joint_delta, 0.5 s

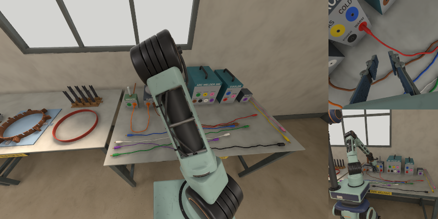R joints -36 39 -40 114 30 16 12, 574 -37 884, 36 -23 -91, -54 -84 0, 32. Torso joints 344. Base. Head -4 46. Camera 0 129 1481, 69 -5 -72, -7 -100 0

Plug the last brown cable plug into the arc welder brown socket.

R617532450502555517509500 B500500500 E501500
